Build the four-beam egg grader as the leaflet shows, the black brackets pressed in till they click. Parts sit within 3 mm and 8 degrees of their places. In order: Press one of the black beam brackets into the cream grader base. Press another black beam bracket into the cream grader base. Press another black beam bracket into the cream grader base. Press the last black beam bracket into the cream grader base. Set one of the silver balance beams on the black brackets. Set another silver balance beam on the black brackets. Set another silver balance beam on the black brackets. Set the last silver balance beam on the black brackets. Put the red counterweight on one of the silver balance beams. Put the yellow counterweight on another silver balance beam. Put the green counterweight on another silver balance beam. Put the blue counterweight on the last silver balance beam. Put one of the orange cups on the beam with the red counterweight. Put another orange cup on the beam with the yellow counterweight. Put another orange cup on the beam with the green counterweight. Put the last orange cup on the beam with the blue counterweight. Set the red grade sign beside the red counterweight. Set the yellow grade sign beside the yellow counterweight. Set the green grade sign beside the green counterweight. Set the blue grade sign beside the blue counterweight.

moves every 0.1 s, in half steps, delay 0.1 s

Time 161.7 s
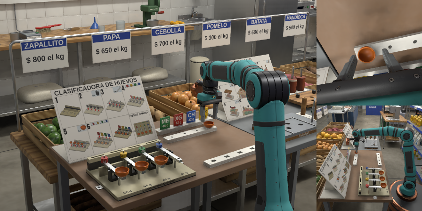C519 R558683722500600499417499444062

hold
hold
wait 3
R498496497
hold
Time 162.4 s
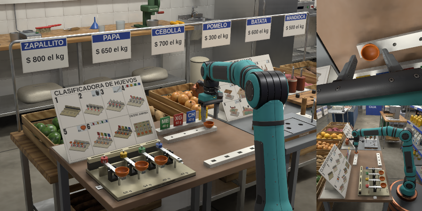C519 R558683723500600500417500444062

hold
hold
R498514497500502500500
R496528498
R496536498
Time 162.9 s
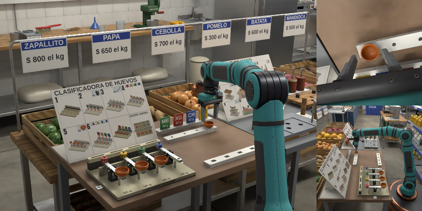C519 R558685723500600500417500445062

R497530499
R499518498
hold
hold
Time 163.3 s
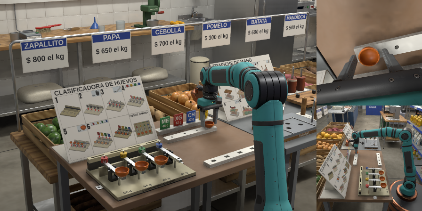C519 R557690723500600500416500445062

hold
R501496497500500500482
hold
hold
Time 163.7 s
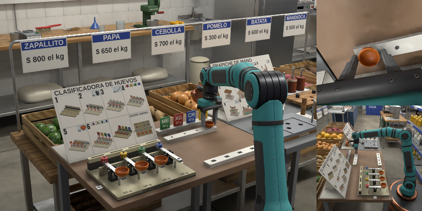C519 R557690723500600500417500445048

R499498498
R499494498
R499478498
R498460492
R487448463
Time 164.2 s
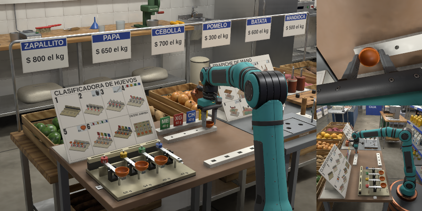C519 R557688723500600500417500445047

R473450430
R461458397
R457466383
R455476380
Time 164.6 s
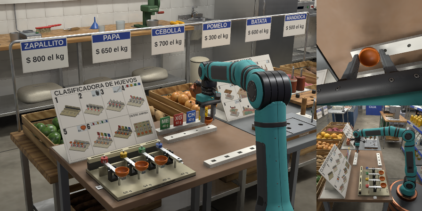C519 R553680711500600500417500445048

R455480380
R455482380
R455482380
R455482380
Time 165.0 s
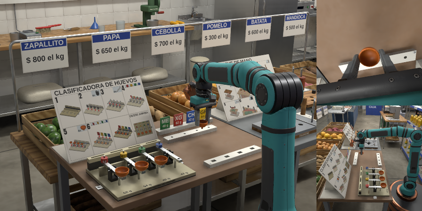C519 R545677690500600500416500445047

R455482380
R457484379
R457484379
R457484379
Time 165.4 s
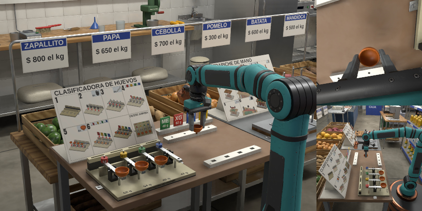C519 R537675669500600500417500445047

R455482380
R455484380
R455482380
R455484380
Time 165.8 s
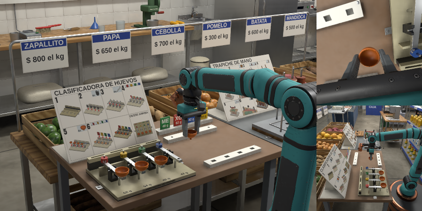C519 R529672648500600500417501445047

R457484379
R456486382
R460488388
R466492410
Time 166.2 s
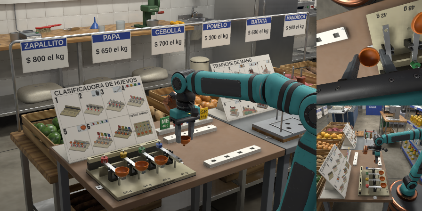C519 R522670628500600501417501445047

R477496435
R485498464
hold
R500498496
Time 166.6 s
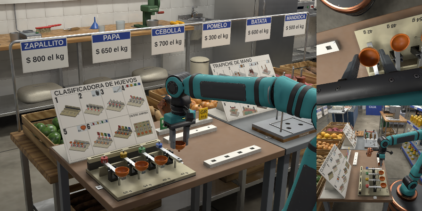C519 R517670617500600500417500445047

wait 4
R502498499
hold
hold
R503498498
hold
hold
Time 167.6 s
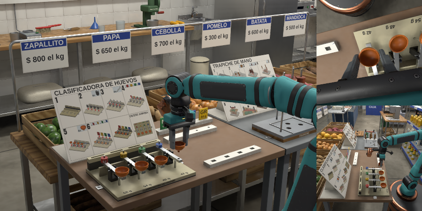C519 R518670617500600500416500445047

hold
R500510500
R500522500
R502532499
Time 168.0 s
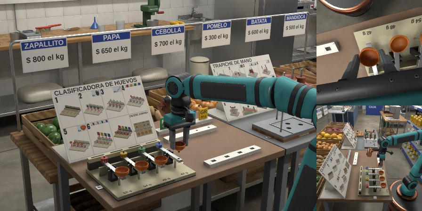C519 R518671617500600500417500445047

R501530497
R501524497
R501522497
R502520499
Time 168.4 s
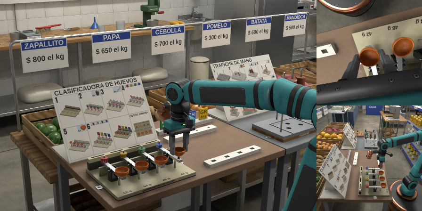C519 R518676617500600500417500445047

R502518499
hold
R502504499
hold
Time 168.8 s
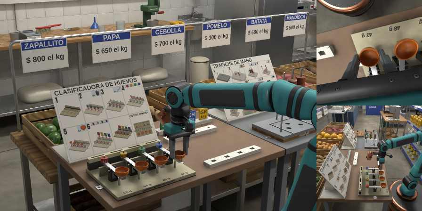C519 R518679617500600500417500445047

hold
R501498497500498500517
hold
hold
R502498499
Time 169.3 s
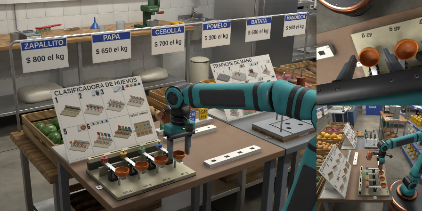C519 R518679617500600500417500444064

R502486503
R501464513
R502448538
R505448577
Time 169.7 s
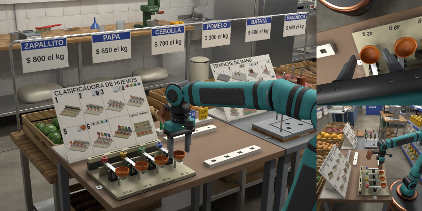C519 R518674619500600500417500444064

R507464611
R506480630
R507492634
R507500634
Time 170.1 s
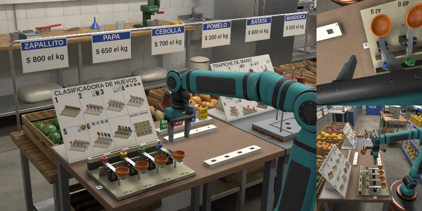C519 R518670640500600499417499444064

R508504636
R508504636
R508506636
R509506635
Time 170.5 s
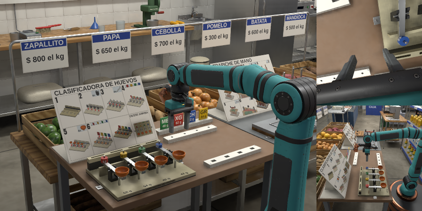C519 R520671664500600499417499444064

R508506636
R508506636
R507506634
R507506634
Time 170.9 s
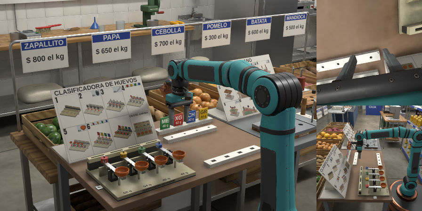C519 R521672688500600499417499444064

R507506634
R507506634
R507508631
R508508629
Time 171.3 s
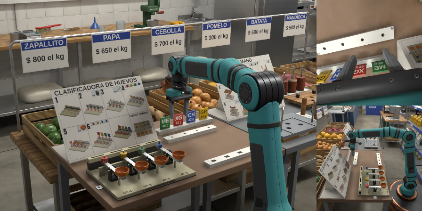C519 R522673712500600499417499444064

R506508613
R505508588
R504506556
hold
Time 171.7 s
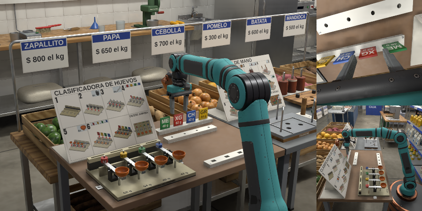C519 R523675729500600499417499444064

R501500506
hold
hold
hold
R497518499
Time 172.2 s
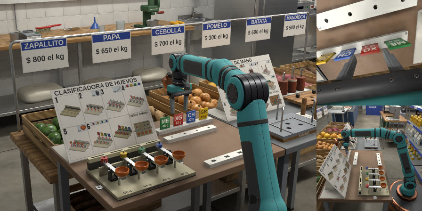C519 R523676730500600500417500444064

R496538498
R496552498
R498546497
R501526497
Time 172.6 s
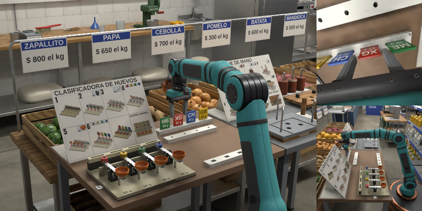C519 R522683730500600500417500444064

hold
hold
hold
hold
R499498498500500500477
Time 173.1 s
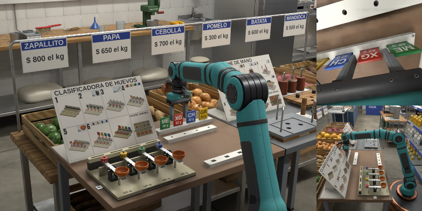C519 R522685730500600500417500444064

hold
hold
hold
R501494497
R501474497
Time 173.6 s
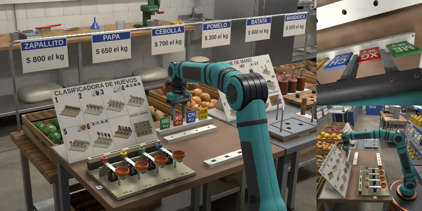C519 R522685730500600500417500444051

R501450497
R501414495
R500388488
R501372474
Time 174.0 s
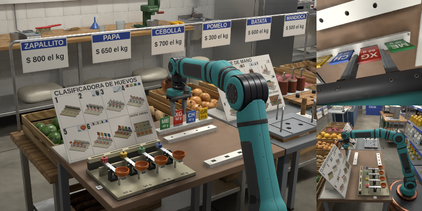C519 R522675730500600500417500444051

R498376454
R498402424
R496430397
R488464376498500501500
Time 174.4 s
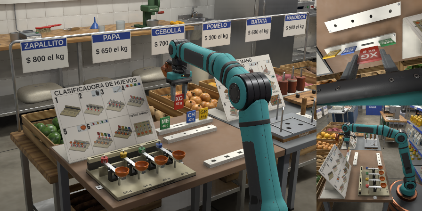C519 R522656721500600500417500444051

R476490369
R459506371498500504500
R446512376
R430512386
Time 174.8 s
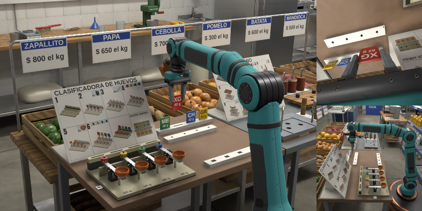C519 R517654699499600499417499444051

R420512392
R411514397497500502500
R406514400498500504500
R402514405
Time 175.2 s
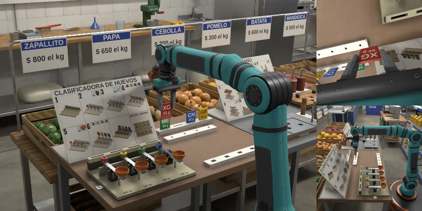C519 R503657680498600499417498444051

R401512406498500504500
R402512405
R402514405498500504500
R402514405498500504500
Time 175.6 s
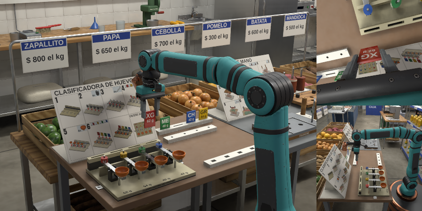C519 R486660663497600498417497444051

R401514406
R401514406498500504500
R402514408
R403514407498500504500
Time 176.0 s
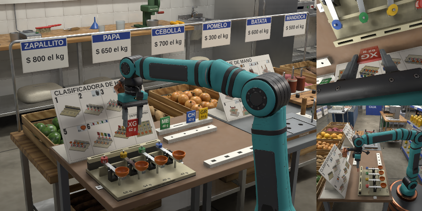C519 R468663647496600497417495444051

R403514407
R404514408
R409514412
R427514430
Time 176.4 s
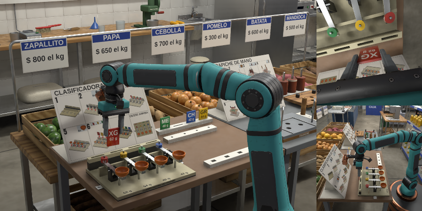C519 R451665631495600497417494444051

R447512448
R472508473
hold
R499498498498500501500
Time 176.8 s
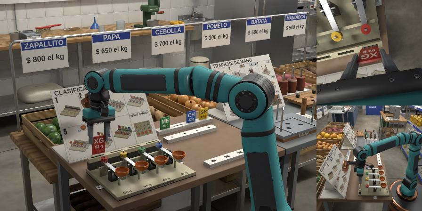C519 R442668622495600497417494444051

hold
hold
hold
hold
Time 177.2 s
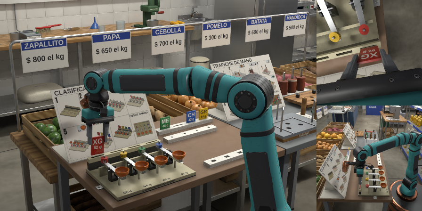C519 R442668622495600496417493444051

hold
R504496500
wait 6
R502500499
R502504499
R502508499
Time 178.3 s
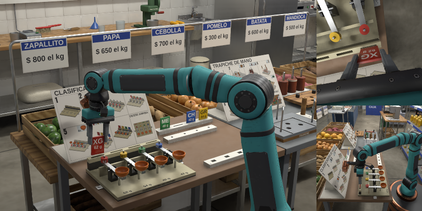C519 R442668622495600496417493444051

R502508499
R503506498
hold
R503500501
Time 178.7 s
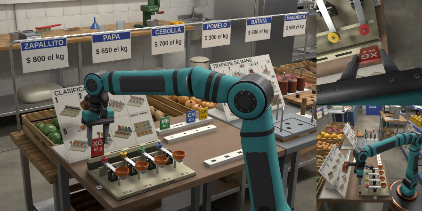C519 R442670622495600496417493444051

hold
R499500503
hold
R501500502
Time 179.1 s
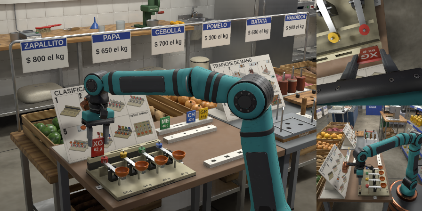C519 R442670622495600496417494444051

R505500501
R504502500503500501500
R503504498505502497500
R500506496506502494500
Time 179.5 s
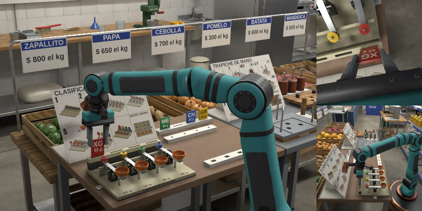C519 R442671623495600496417494444051

R500508496507500493500
R500510496506500494500
R501510497
R502510499
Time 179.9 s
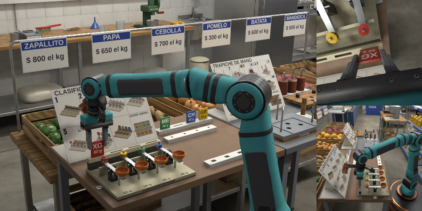C519 R442673622499600500417499445051

hold
hold
hold
R504498500500500500513
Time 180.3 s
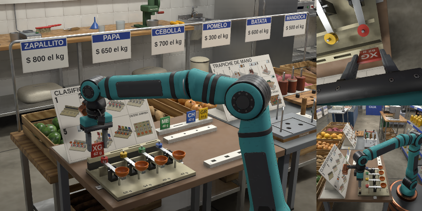C519 R442674622499600500417499445051

hold
hold
R502496499
R502492499
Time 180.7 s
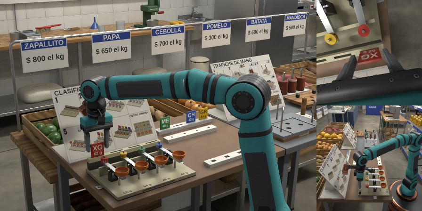C519 R442674622499600500417500445064

R502470499
R505444501
R517412513
R534396526
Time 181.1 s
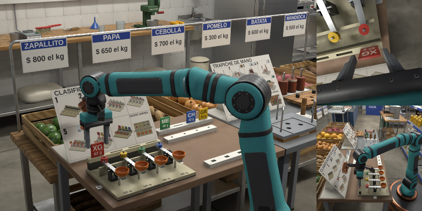C519 R442667623499600500417500445064

R558406549
R578428567
R595462583
R601484588
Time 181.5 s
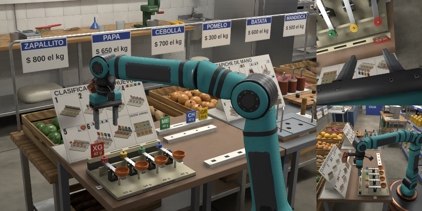C519 R454653633499600500417499445064

R602500587
R602508587
R604514589
R605514591
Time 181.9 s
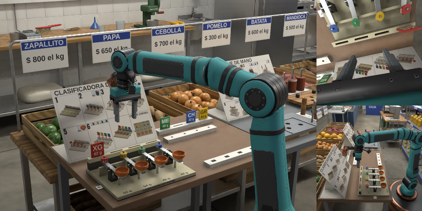C519 R471654649499600500417499445064

R605516591
R602516590
R600516591
R599516594
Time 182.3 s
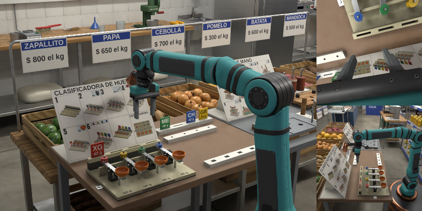C519 R489657665499600500417499445064

R596516596
R594516600
R590516602
R589516603
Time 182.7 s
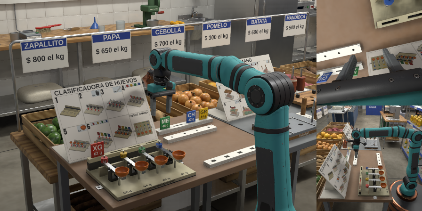C519 R505660682499600500417499445064

R585514605
R583514606
R581514610501500497500
R581516610
